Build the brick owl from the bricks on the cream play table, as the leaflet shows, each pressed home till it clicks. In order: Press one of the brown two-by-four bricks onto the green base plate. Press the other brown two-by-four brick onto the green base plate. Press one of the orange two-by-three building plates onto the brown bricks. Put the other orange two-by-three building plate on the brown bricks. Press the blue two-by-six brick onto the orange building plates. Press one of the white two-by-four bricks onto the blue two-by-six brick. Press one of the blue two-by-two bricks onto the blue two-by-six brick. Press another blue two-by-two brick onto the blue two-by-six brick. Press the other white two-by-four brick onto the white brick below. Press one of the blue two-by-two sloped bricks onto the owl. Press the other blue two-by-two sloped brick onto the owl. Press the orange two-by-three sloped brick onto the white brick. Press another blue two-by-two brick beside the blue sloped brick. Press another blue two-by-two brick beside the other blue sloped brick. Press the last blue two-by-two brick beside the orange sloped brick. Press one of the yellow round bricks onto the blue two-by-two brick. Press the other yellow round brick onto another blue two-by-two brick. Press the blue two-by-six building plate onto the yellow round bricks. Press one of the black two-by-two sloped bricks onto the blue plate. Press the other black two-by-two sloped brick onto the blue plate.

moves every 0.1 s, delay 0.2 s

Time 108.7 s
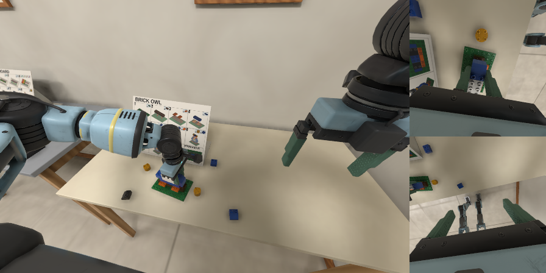C541 R557556290500600500598500481110e620537261 L476626325500600500463501407033e407541306

hold
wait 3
L500496500
L500487500
L501478500500499500500
L503470498500497500500e498483497
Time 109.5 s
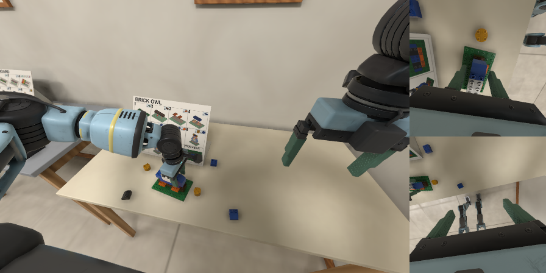C541 R557556290500600500598500481110e620537261 L476623325500600501463501407050e406540305

L509473495500492500500e506484500
L518485490499484500500e514491504
L527499486499474500500e523497508
L533505485500464500500e531500510
L535511483499459500500e534503510
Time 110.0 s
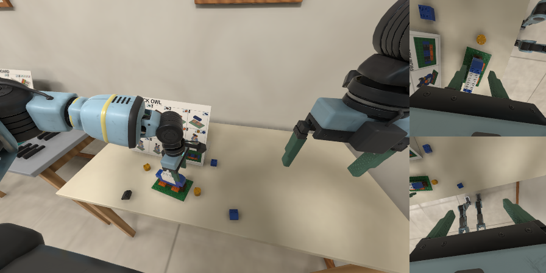C541 R557556289500600500598500481110e620536261 L481613322500600500480500402050e411533306

L536513482499457500500e537505509
L536514483500456500500e535504507
L535518481500456499500e537509506
L535518482500456499500e537509504
L535518482499456499500
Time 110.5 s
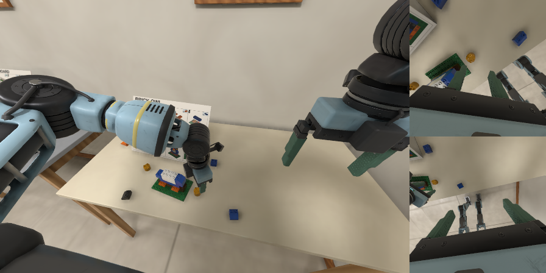C541 R556556290500600500598500481110e620537261 L500620313499600500554501416050e430536311

L535516484500456499500
L534517483500457500500
L533515484500463500500e535511497
L531515485500472499500e533509495
L525513487500482499500
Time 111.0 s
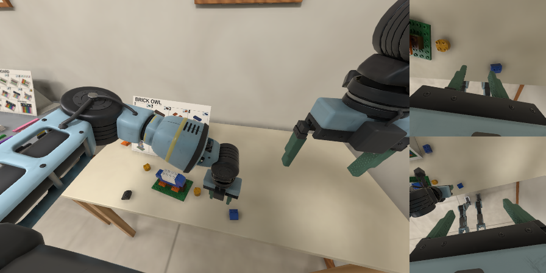C541 R556556290500600500598500481110e620537261 L519629303499600500598501480050e450543310

L517508491
L509505495
L504501499500500500500
L501500500
hold
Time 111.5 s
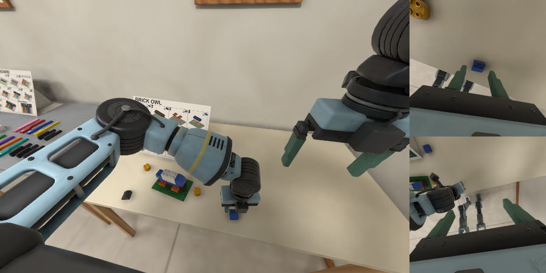C541 R557556290500600500598500481110e620537261 L529634298500600500600500501050e459546309

hold
L499507500500501500500
L499515499500502500500
L499520499
L500520499500502499500
